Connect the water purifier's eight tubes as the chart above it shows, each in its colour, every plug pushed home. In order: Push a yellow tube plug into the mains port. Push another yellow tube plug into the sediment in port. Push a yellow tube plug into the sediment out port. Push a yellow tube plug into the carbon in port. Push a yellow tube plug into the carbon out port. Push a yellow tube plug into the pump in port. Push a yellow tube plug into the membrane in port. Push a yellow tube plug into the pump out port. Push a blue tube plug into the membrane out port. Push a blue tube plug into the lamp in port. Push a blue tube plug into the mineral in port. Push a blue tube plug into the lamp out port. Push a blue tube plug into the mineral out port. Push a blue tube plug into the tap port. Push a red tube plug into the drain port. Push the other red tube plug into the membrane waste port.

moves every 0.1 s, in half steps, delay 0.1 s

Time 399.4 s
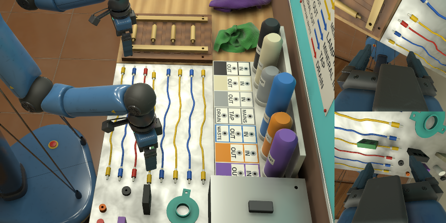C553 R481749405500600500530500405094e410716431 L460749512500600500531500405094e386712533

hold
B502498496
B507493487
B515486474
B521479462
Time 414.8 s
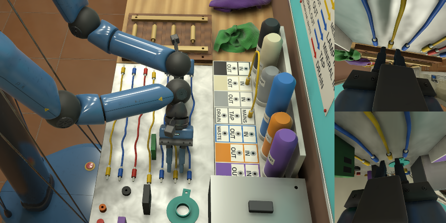C553 R501773403496576436600500494024e429714417 L507773505503576564400500505024e433714501

R498520501 L497520499
R498510501 L499510498
hold
hold
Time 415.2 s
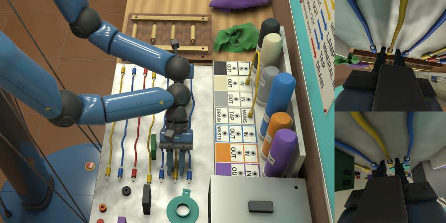C553 R501777403496577436600500494024e430713417 L506777505503576564400500505024e434714500

R500500500500500500476 L500502500500500500476
hold
hold
hold
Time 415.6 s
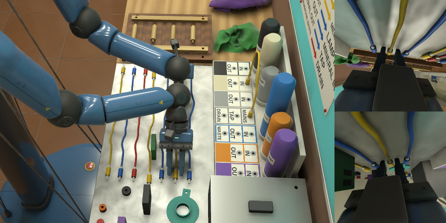C553 R501777403496577436600500494018e429714417 L507777505503576565400500505024e434714500

hold
hold
hold
hold
R500484500507504496500 L502484499494494494500
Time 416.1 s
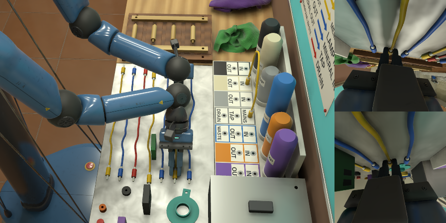C553 R501777403496577436600500494011e429714417 L506777505503576565400500505012e434714500

R501466502512510490500 L503466498488488489500
R503456505520516482500 L506456498481480482500
R503452508525520479500 L509454496475474476500
R505452516528524474500 L516454495471470474500
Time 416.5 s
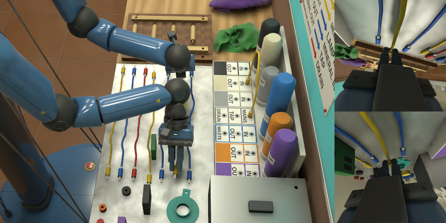C553 R502769404499584446598491484011e426715415 L508769505505583555401511493012e431715502

R510458522530524473500 L520460494470470472500
R513462530531524475500 L529464493471470471500
R515464541530524476500 L533468492471468471500
R517468551531526475500 L539474494470468472500
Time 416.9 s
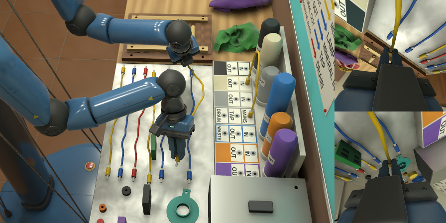C553 R504760410509594466590478463011e422716412 L513760503514592538410527466012e429716505

R519470562530526473500 L542478494470470472500
R519472573530524473500 L546480496470470469500
R520474582530524473500 L548484497470470469500
R525478589532524472500 L551488498470470472500
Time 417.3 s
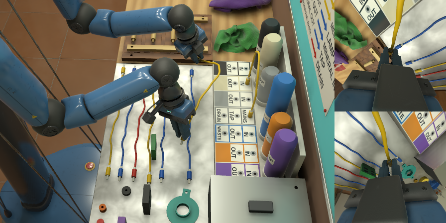C553 R508753425524596485575472440011e420717413 L523756502528594520429534439012e430716508

R526480595533524474500 L555492500470470472500
R527482599531524475500 L558496500470470469500
R528486601530524473500 L558498500470468469500
R530488600532524472500 L557500503470468469500
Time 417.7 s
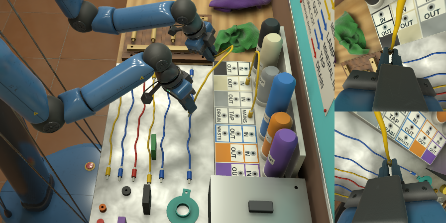C553 R514749446542591501556475421012e419717415 L535754502545589508454530417012e431716510

R530490597532524472500 L560502504470470469500
R532494589530524473500 L560504504471470471500
R535496575530524473500 L561506505471470471500
R535498556528522474500 L557508503472474473500
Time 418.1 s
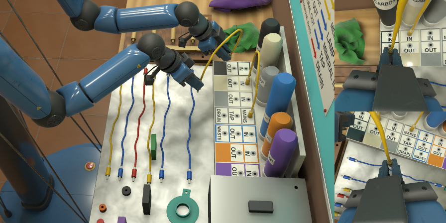C553 R521747467561579511536486408012e419717419 L549755503563578501482517403012e432715511

R531502540526518478500 L549508501476476475500
R525504520520514482500 L536506500482480480500
R516504506513510487500 L525504498487488487500
R507502500507506493500 L512502500494494494500
